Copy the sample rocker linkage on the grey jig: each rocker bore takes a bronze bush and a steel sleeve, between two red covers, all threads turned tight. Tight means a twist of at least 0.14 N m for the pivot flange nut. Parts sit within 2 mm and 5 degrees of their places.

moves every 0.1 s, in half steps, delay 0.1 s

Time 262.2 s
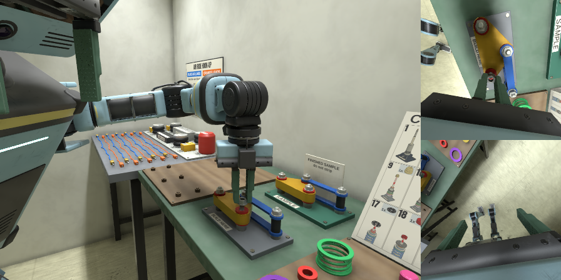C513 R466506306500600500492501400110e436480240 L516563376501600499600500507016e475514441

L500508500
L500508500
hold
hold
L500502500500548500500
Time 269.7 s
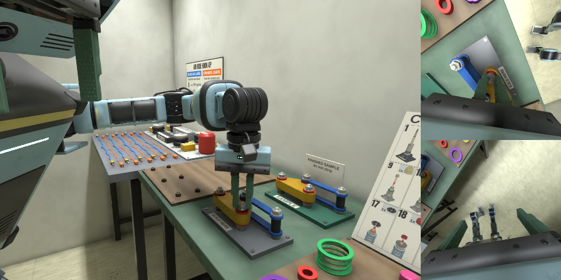C513 R466506306501600500492501400110e436481240 L516566376500600499406500534017e475519441

L500500500500616500500
L500500500500618500500e500500500
L500500500500620500500
L500500500500620500500
L500500500500618500500e500496500
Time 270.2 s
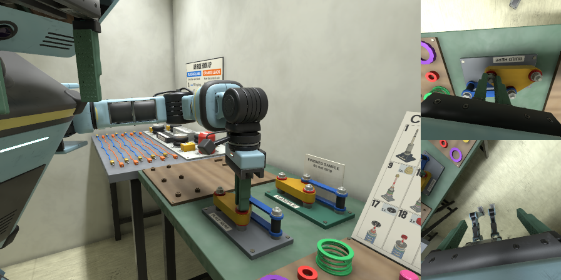C513 R466506306500600500492501400110e436481240 L516566376500600500489500599016e475520441

L500500500500616500500
L500500500500610500500
L500500500500570500500
hold
hold
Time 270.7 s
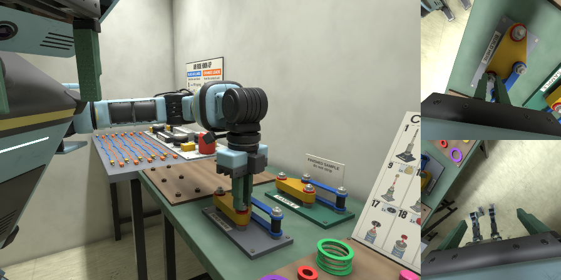C513 R466506306500600500492501400110e436481240 L516566376500600500575500566016e475520441

L500500500500500500500
L500500500500492500510
L500500500500450500508
L500500500500406500500e500494500
L500500500500388500500
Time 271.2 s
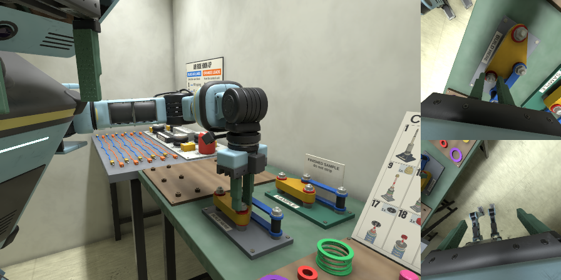C513 R466506306501600500492501400110e436481240 L516566376501600500564500577025e475521441

L500500500500382500500
L500500500500382500500e500496500
L500500500500384500500
L500500500500382500500
L500500500500382500500e500496500
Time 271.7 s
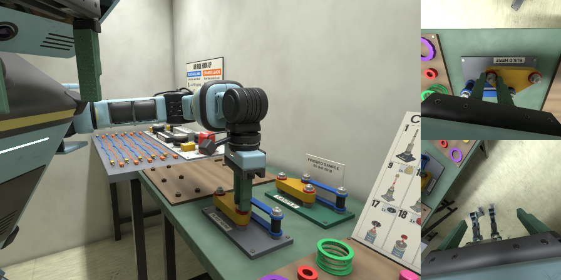C513 R466506306500600500492501400110e436481240 L516566376500600500462500593024e475519441

L500500500500382500500
L500500500500382500500
L500500500500380500500e500496500
L500500500500382500500
L500500500500382500500
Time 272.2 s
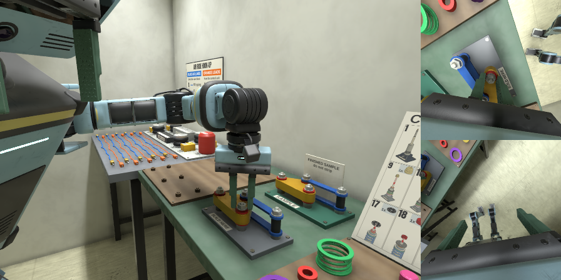C513 R466506306500600500492501400110e436481240 L516566376500600499400500507024e475519441

L500500500500382500500e500498500
L500500500500382500500
L500500500500384500500e500492498
L500500500500382502500
L500498500500382500500
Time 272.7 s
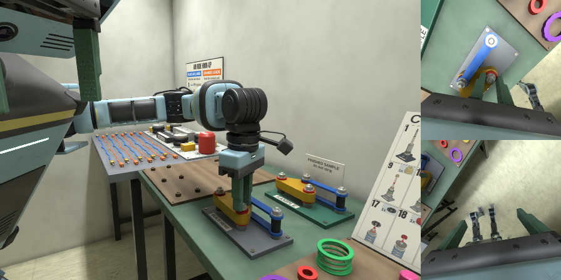C513 R466506306501600500492501400110e436481240 L516567376501600500449500414024e475518441

L500502500500384500500e500496500
L500500500500382500500
L500500500500382500500
L500500500500382500500e500498500
L500500500500382500500
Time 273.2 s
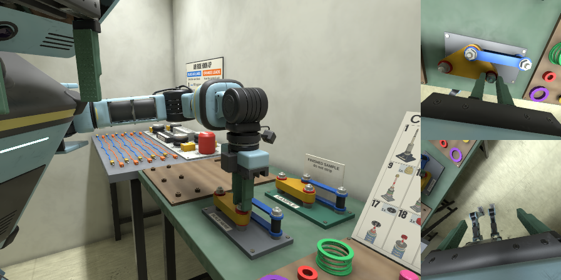C513 R466506306500600500492501400110e436481240 L516566376500600500555499417024e475518441

L500500500500398500492e498492504
L500500500500480500500
L500498500500570500492
L500498500500612500500
L500498500500618500500e500502500
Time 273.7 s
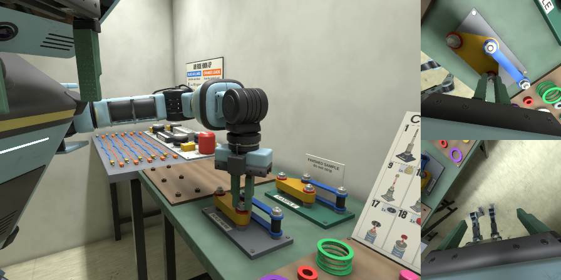C513 R466506306500600500492501400110e436481240 L516567376500600500583500444017e475517441

L500498500500618500493
L500498500500616500500e500498500
L500498500500620500500
L500498500500620500500
L500498500500618500500e500500500
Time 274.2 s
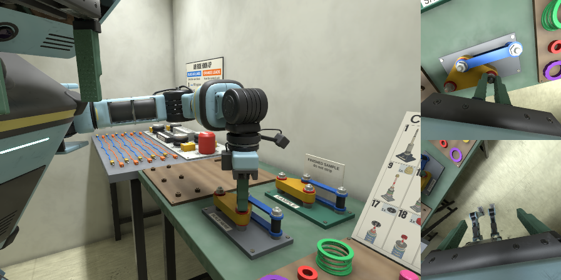C513 R466506306500600500492501400110e436481240 L516567376500600500487500401016e475518441

L500498500500618500500
L500498500500618500500
L500498500500618500500e500500500
L500498500500616500500
L500498500500616500500
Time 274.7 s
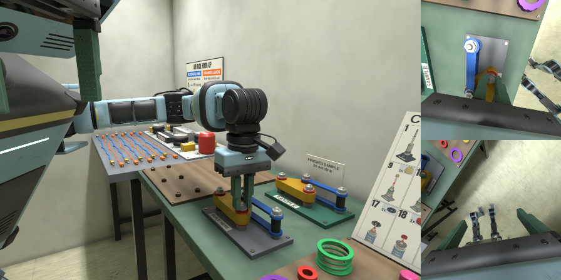C513 R466506306500600500492501400110e436481240 L516567376501600500405500469016e475519441

L500498500500620500500e500500500
L500498500500618500500
L500498500500618500500
L500498500500616500500e500498500
L500498500500618500500
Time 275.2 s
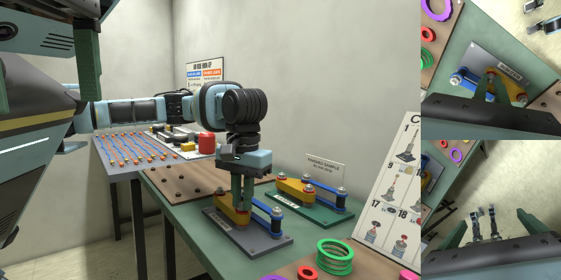C513 R466506306500600500492501400110e436481240 L516567376501600499430501571016e475520441

L500500500500618500500
L500500500500618500500e500498500
L500500500500612500500
L500498500500584500500
L500498500500554500500
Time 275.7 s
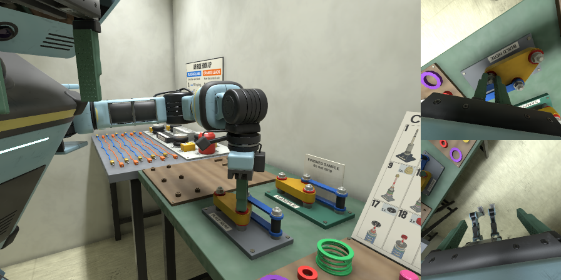C513 R466506306500600500492501400110e436481240 L516567376500600499531501595016e475520441

L500498500500542500500
L500498500500538500500
L500498500500538500500
L500498500500538500500e500494500
L500498500500524500500
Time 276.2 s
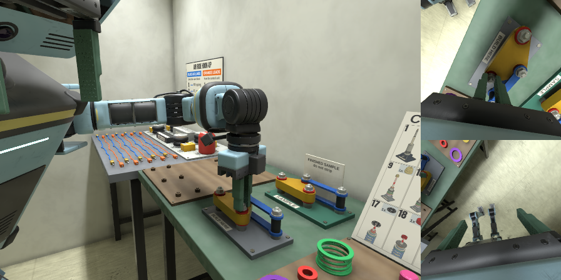C513 R466506306500600500492501400110e436481240 L516567376500600499569500573016e475521441

hold
hold
hold
hold
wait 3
L500496500500450500510
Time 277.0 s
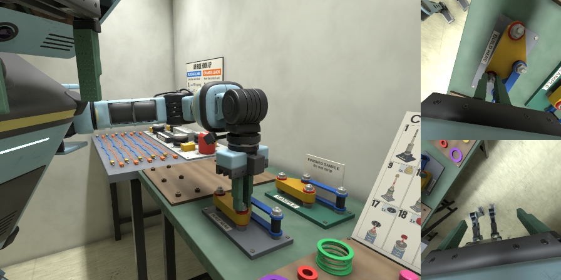C513 R466506306500600500492501400110e436481240 L516567376500600499576500565016e475520441

L500496500500400500508
L500496500500384500500e500492498
L500502500502384500500
L500502500500384500500
L498502500500382500500e500502502
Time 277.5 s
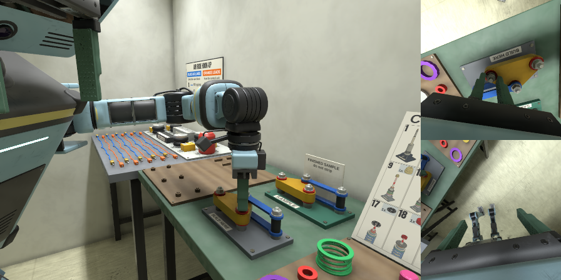C513 R466506306500600500492501400110e436480240 L516566376501600500495500600024e475519441

L500500500500380500500
L500500500500382500500e500494500
L500500500500384500500
L500500500500382500500
L500500500500382502500e500494498
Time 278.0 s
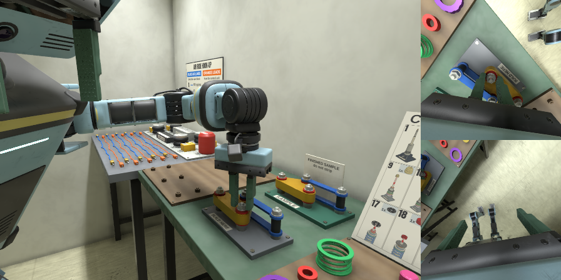C513 R466506306501600501492501400110e436481240 L516566376501600500408501540024e475519441

L500500500500380500500
L500500500500382500500
L500500500500384500500
L500500502500384500500e500492500
L500500500500382500500
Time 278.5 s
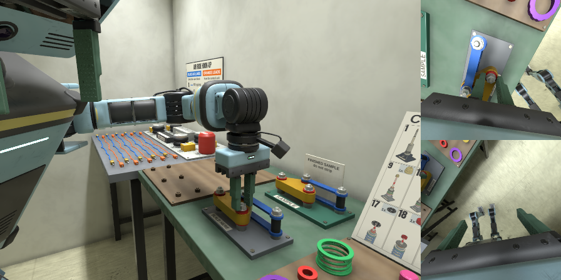C513 R466506306500600500492501400110e436481240 L516566376501600499424500435024e475519441

L500498500500382500500
L500500500500382500500e500498500
L500500500500382500500
L500500500500382500500e500496500
L500502500500382500500
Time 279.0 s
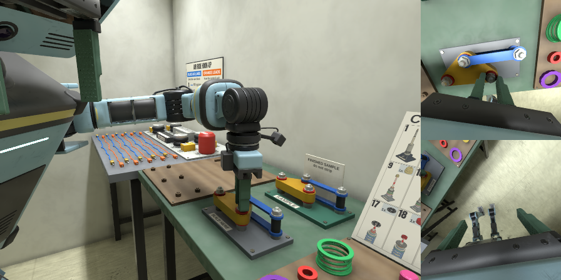C513 R466506306500600500492501400110e436481240 L516566376500600500525500403024e475518441

L500500500500382500500e498494504
L500500500500384500500
L500498500500400500492
L500500500500482500500
L500500500500568500492e500500500
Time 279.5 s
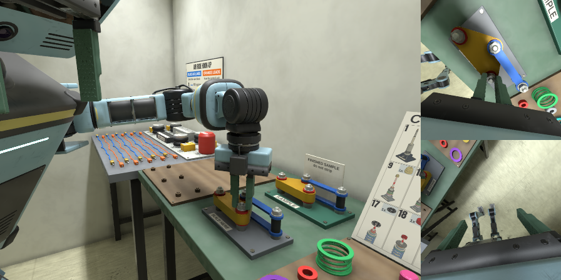C513 R466506306501600500492501400110e436481240 L516566376500600500594500465018e475517441

L500500500498610500500
L500500500498618500493e500500502
L500500500500618500500
L500500500500618500492
L500500500500618500500e500504500
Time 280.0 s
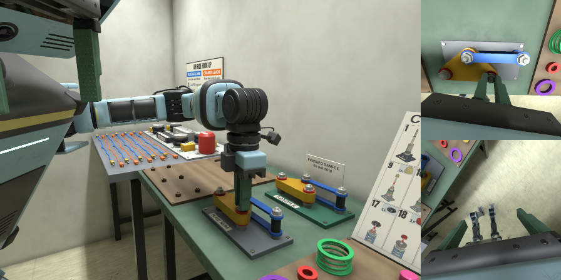C513 R466506306500600501492501400110e436481240 L516566376500600499519499402017e475518441

L500500500500616500500
L500500500500618500500e500496498
L500500500500620500500
L500500500500618500500
L500500500500618500500
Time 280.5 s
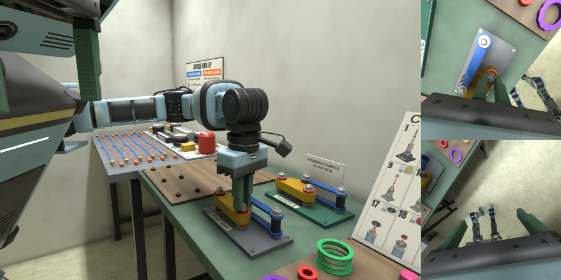C513 R466506306501600500492501400110e436480240 L516567376500600500421500439016e475518441

L500500500500618500500e500498500
L500500500500618500500
L500500500500618500500
L500500500500618500500e500502500
L500500500500618500500
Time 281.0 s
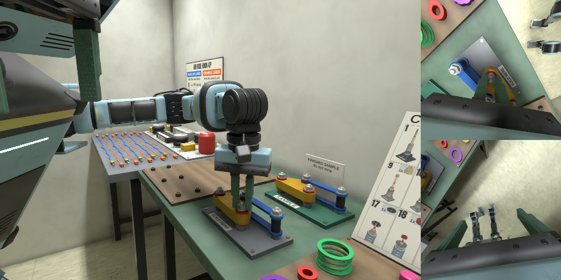C513 R466506306500600501492501400110e436481240 L516567376500600500410500545016e475519441

L500500500500616500500
L500500500500618500500e500498500
L500500500500618500500
L500500500500618502500
L500500500500618502500e500500500
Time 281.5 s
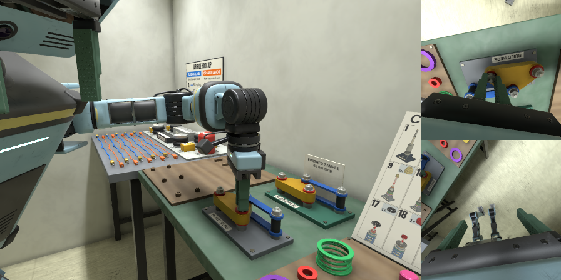C513 R466506306501600500492501400110e436480240 L516567376501600500500500600016e475520441

L500500500500618500500
L500500500500610500500
L500500500500568500500
L500500500500524500500
hold
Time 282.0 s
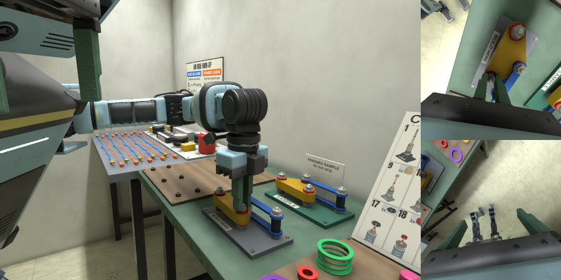C513 R466506306500600500492501400110e436481240 L516567376501600500576500566016e475521441

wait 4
L500502500
hold
hold
L500502500500452500510e500494500
L500502500500404500508
L500502500500388500500
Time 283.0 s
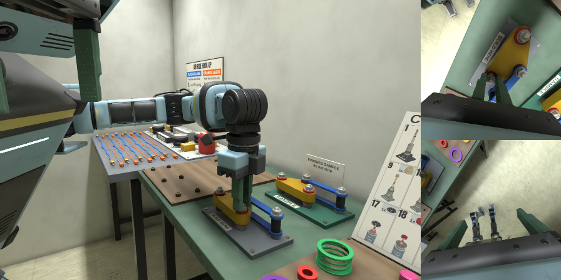C513 R466506306500600500492501400110e436481240 L516567376500600500558500582026e475520441

L500500500500386500500e500500500
L500500500500386500500
L500498500500386498500e500492500
L500500500500386500500
L500498500500386500500
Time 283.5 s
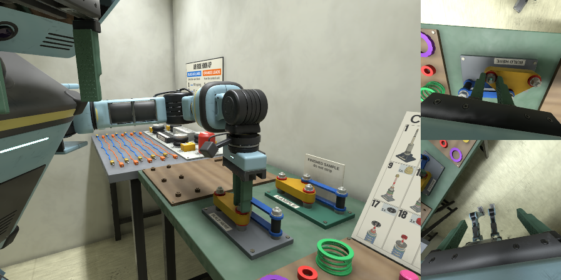C513 R466506306500600500492501400110e436481240 L516567376501600500456500590024e475520441

L500500500500388500500e500498500
L500500498500388500500
L500500500500386500500
L500500500500386500500e500496500
L500500500500386500500
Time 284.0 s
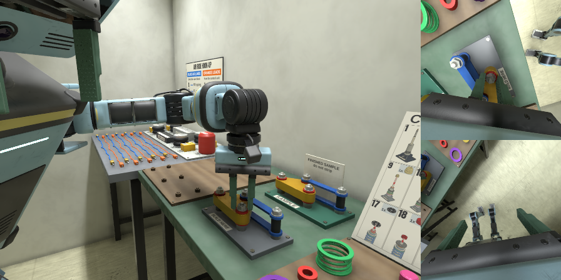C513 R466506306500600500492501400110e436481240 L516567376500600499400500504024e475520441

L500500500500386500500
L500500500500386500500e500496500
L500500500500386500500
L500500500500386500500e498494504
L500500500500388500500
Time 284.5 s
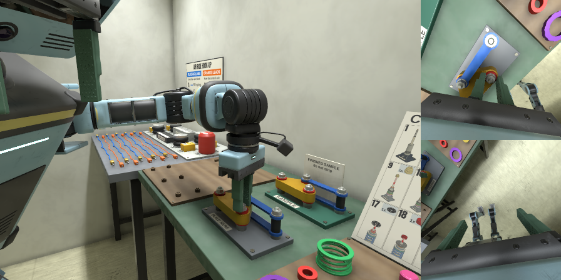C513 R466506306500600501492501400110e436481240 L516567376501600499449500414024e475519441

L500500500500388500500
L500502500500402500492e500498500
L500500500500480500500
L500498500500564500492
L500498500500606500500e500500500
